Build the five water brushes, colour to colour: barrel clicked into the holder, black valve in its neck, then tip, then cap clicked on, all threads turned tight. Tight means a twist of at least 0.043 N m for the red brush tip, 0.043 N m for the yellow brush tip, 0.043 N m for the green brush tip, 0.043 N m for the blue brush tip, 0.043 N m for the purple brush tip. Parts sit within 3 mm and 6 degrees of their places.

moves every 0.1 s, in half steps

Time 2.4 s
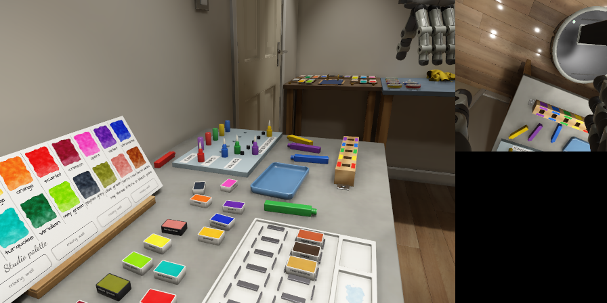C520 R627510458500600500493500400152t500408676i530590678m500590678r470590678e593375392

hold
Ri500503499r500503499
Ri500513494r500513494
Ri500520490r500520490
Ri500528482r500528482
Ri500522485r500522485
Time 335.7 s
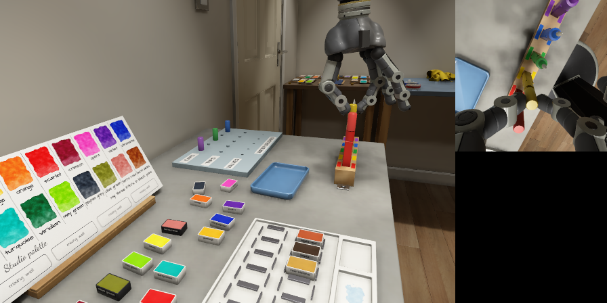C520 R571533416509600500600491497009t500483674i530594676m500515677r470594676e599384369

R500512500
hold
R502500499
hold
R500502500
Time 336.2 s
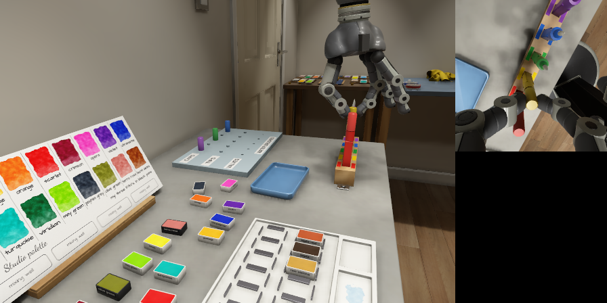C520 R571534416509600500600491497009t500483674i530594676m500515677r470594676e597385369

R500508500
R498516501499500498500
R498522501
R500528500
R502526499
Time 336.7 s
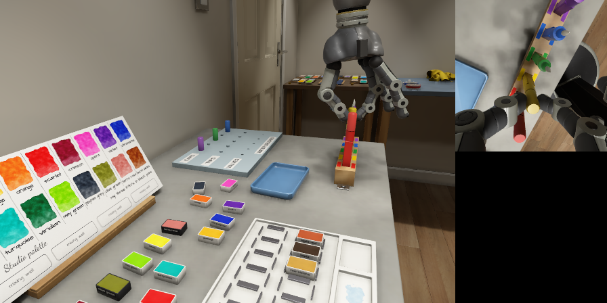C520 R570537416510600500599490497009t500484674i530594676m500516677r470594676e594386369

hold
hold
hold
hold
hold
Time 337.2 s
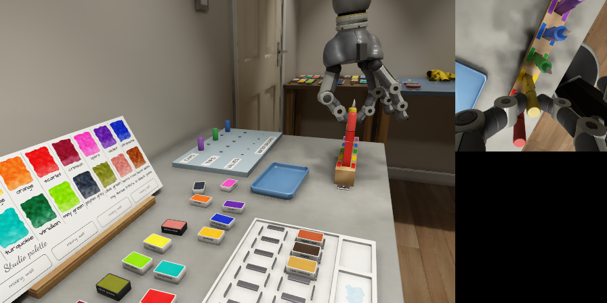C520 R570538416510600500599490497009t500484674i530594676m500516677r470594676e593387370

hold
hold
hold
hold
hold
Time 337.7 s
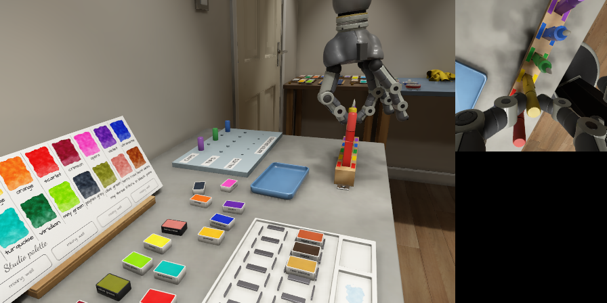C520 R570538416509600500599491497009t500484674i530594676m500516677r470594676e593387370

hold
hold
hold
hold
hold
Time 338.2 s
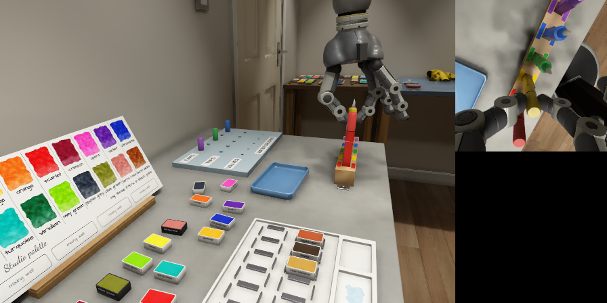C520 R570538416509600500599491497009t500484674i530594676m500516677r470594676e593387370

hold
hold
hold
hold
hold
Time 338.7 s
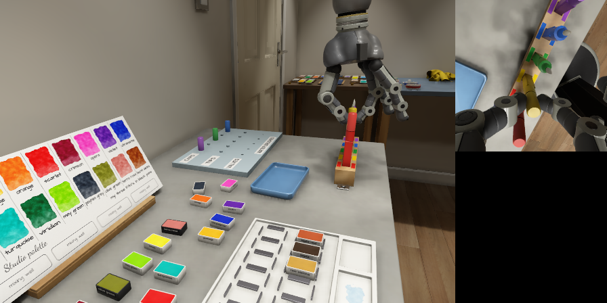C520 R570538416510600500599490497009t500484674i530594676m500516677r470594676e593387370

hold
hold
hold
hold
hold
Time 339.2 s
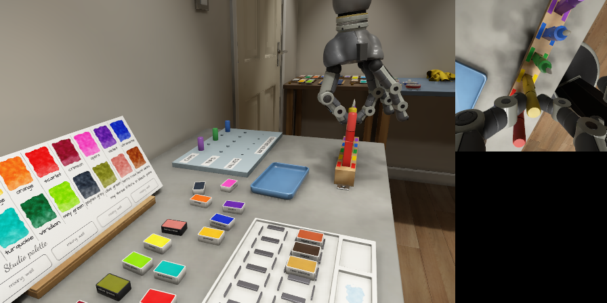C520 R570538416510600500599490497009t500484674i530594676m500516677r470594676e593387370

hold
hold
hold
hold
hold
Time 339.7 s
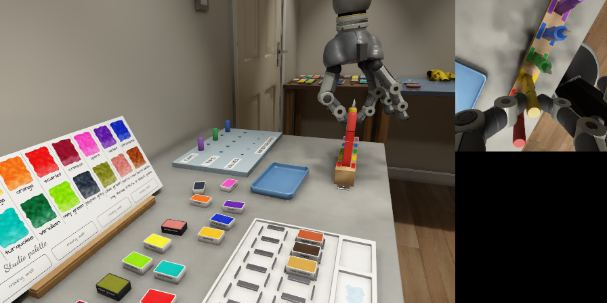C520 R570538416510600500599490497009t500484674i530594676m500516677r470594676e593387370

hold
hold
hold
hold
hold
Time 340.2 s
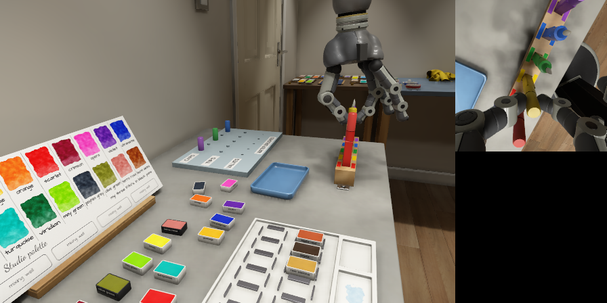C520 R570538416510600500599490497009t500484674i530594676m500516677r470594676e593387370

hold
hold
hold
hold
hold
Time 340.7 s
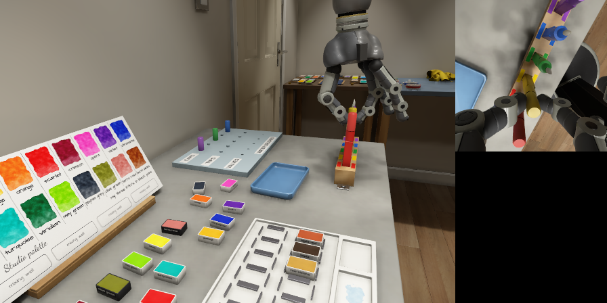C520 R570538416510600500599490497009t500484674i530594676m500516677r470594676e593387370

hold
hold
hold
hold
hold
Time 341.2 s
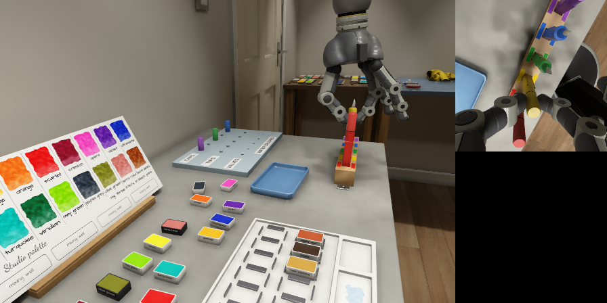C520 R570538416510600500599490497009t500484674i530594676m500516677r470594676e593387370

hold
hold
hold
hold
hold
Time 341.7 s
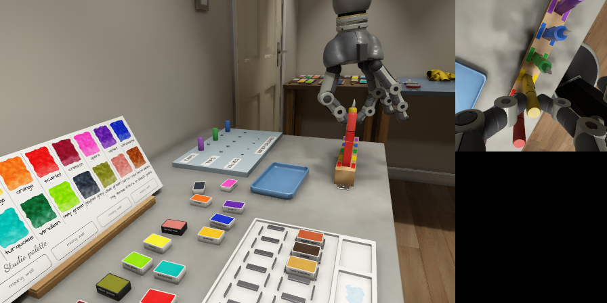C520 R570538416510600500599490497009t500484674i530594676m500516677r470594676e593387370

hold
hold
hold
hold
hold
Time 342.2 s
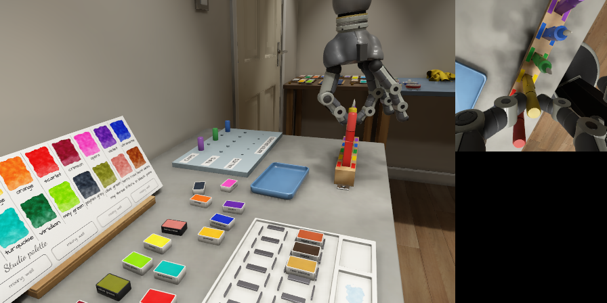C520 R570538416510600500599490497009t500484674i530594676m500516677r470594676e593387370

hold
hold
hold
hold
R501498502
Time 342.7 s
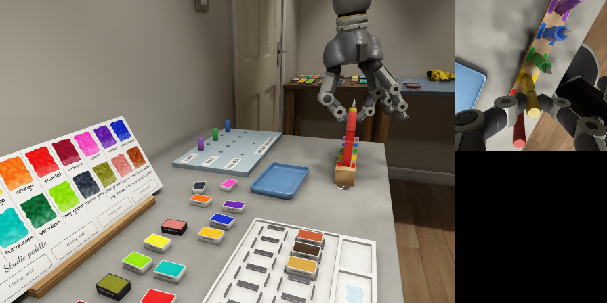C520 R570538416510600500599490497009t500484674i530594676m500516677r470594676e593387370

Rt500522490m500464481
R500498500500498500500t500508497m500487495
Rt500499500m500501500
Rt500498500m500502500
R500496500500502500500t500497500m500502500
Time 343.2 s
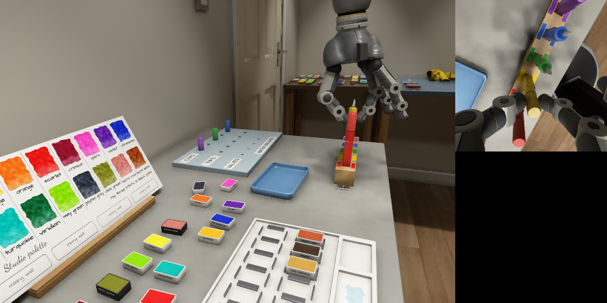C520 R570538416510600500599490497014t500481675i530594676m500519678r470594676e593387370

R500478500t500496500m500503500
R496458501t500494500i500513493m500505499r500514493
R484442509502498499500t500495501i500522488m500504500r500517491
R465438521504494499500t500496501i500522488m500503500r500517490
R436458536505492496500t500497501i500513492r500516489
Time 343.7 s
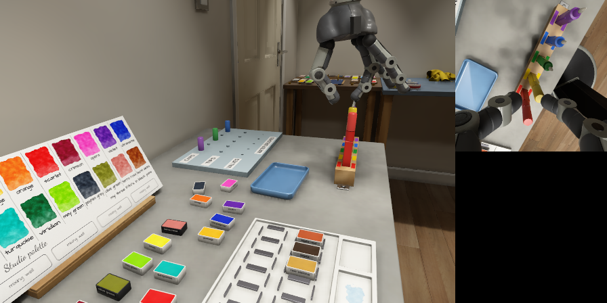C520 R565525420510600502600490499025t500476675i530616664m500524678r470611667e601383368

R414484549505490496500i500510492m500501500r500514490
R403502554505488494500i500507494r500511492
R403510552503488495500
R404518550503488497500i500503497r500502498
R406524547504490499500
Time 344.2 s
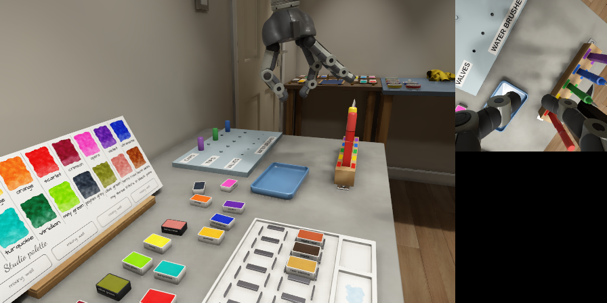C520 R539527434515599507598485510027t500474676i530623658m500524678r470623659e582396369

R406530547502490499500i500501499r500502498
R407534547500492500500r500503497
R410538548500494500500
R413542551498494501500
R416544554497498503500
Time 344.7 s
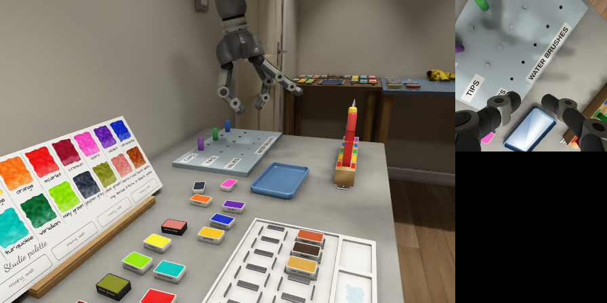C520 R514537447517598507597483516027t500474676i530624657m500524678r470622659e564416380

R420544560498500507500t500499500
R426544568497504509500
R434542574497506509500
R444538584495510512500
R455532587496514514500
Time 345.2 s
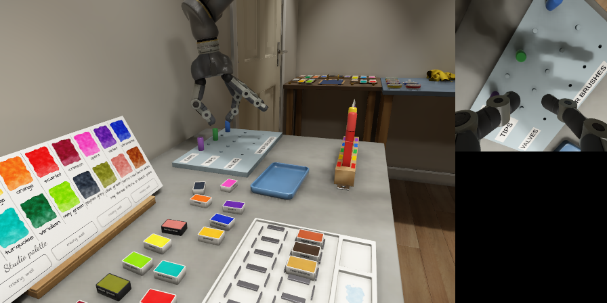C520 R495548467511599502599489510028t500473676i530624657m500524678r470622659e556440401

R471524578497514511500
R484514559498510509500
R493506531500506508500
hold
R500498500501500502500
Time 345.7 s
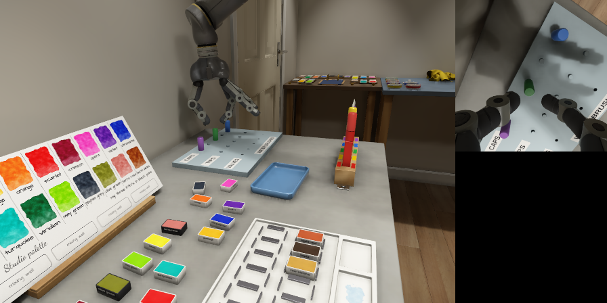C520 R492551477505600500600495504028t500473676i530624657m500524678r470622659e557450413

hold
hold
R502512501
R501524502
R501532502
